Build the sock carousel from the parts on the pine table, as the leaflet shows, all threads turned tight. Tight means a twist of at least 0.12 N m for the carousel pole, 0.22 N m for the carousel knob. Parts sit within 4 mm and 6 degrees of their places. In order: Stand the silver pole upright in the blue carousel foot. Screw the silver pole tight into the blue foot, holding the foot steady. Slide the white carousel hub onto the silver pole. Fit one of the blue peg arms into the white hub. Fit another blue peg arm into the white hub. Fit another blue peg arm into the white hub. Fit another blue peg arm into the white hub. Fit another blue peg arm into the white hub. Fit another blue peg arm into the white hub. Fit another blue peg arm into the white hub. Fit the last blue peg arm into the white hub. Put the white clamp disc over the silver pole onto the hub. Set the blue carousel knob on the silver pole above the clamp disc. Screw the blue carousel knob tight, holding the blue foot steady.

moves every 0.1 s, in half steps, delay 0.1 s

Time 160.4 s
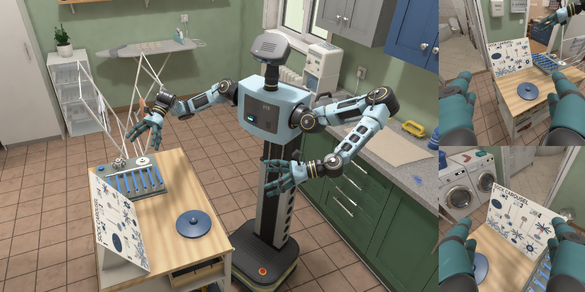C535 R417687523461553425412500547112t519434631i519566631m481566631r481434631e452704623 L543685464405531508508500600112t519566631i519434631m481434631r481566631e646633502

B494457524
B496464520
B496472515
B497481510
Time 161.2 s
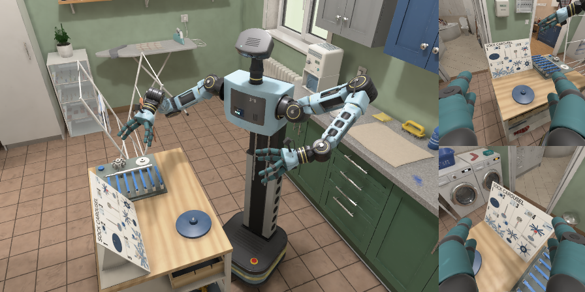C535 R409687528467553422408500539112t519434631i519566631m481566631r481434631e433704630 L539685478405531500500500600112t519566631i519434631m481434631r481566631e637633529

hold
hold
hold
R485532528507510493500t500511500i500490500m500490500r500511500
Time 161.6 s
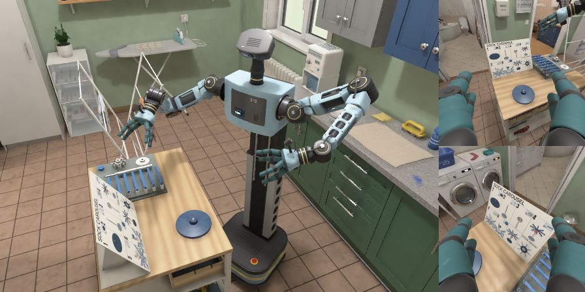C535 R410687527467553422408500539112t519434631i519566631m481566631r481434631e433704631 L539685478405531500500500600112t519566631i519434631m481434631r481566631e637632528

R473566549516522484500t500512500i500488500m500488500r500512500
R460594565521532478500t500511500i500489500m500489500r500511500
R457600570524534475500t500511499i500490499m500490499r500510499
R455602571524534475500t500511500i500489500m500489500r500511500
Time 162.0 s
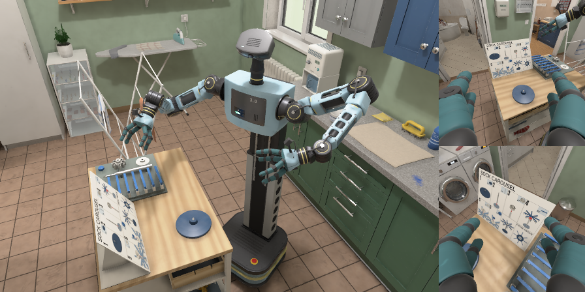C535 R405698535463562431414505551091t519447631i519554632m481554632r481446631e435705635 L539685478405531500500500600112t519566631i519434631m481434631r481566631e637632528

R456602573524534475500t500511500i500489500m500489500r500511500
R456600573524534475500t500512500i500488500m500488500r500512500
R457598577525532473500t500512500i500489500m500489500r500511500e507498527
R456596580526530471500t500512500i500489500m500489500r500511500e503496525
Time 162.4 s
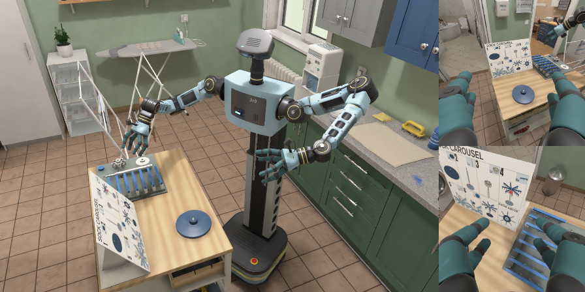C535 R397716547461576448426508567063t519462631i519541631m481541631r481459631e437707641 L539685478405531500500500600112t519566631i519434631m481434631r481566631e637633528

R457594585525528470500t500512500i500488500m500488500r500512500
R457590587525528470500t500505500i500488500m500488500r500512500
R456588590527526469500t500505500i500495500m500495500r500505500
R457586592527524469500i500494500m500494500r500505500
